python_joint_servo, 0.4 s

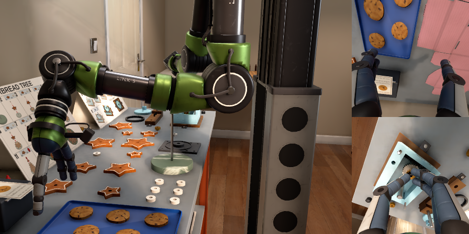R joints 74 9 81 -39 -79 -102, 137 -679 927, 0 0 -100, 85 53 0, 2, tips 0 -9 146, 12 10 147, -12 11 147. L joints 3 -9 109 -40 -94 -102, 409 310 983, 0 0 -100, 5 100 0, 126, tips 0 75 145, 12 -74 147, -12 -74 147. Torso joints 816. Base. Camera 151 960 1302, 2 -97 -25, -100 -2 1
right.servo_j([1.300, 0.151, 1.406, -0.680, -1.375, -1.785])
right.gripper.move(0.002)
right.move_thumb(0.000, -0.009, 0.146)
right.move_index(0.012, 0.010, 0.147)
right.move_middle(-0.012, 0.011, 0.147)
left.servo_j([0.060, -0.149, 1.901, -0.694, -1.638, -1.776])
left.gripper.move(0.126)
left.move_thumb(0.000, 0.075, 0.145)
left.move_index(0.012, -0.074, 0.147)
left.move_middle(-0.012, -0.074, 0.147)
torso.move(0.816)
base.move(0.000, 0.000, 0.000)

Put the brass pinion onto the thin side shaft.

right.servo_j([1.300, 0.153, 1.388, -0.682, -1.363, -1.775])
right.gripper.move(0.001)
right.move_thumb(0.000, -0.003, 0.143)
right.move_index(0.012, 0.005, 0.145)
right.move_middle(-0.012, 0.006, 0.145)
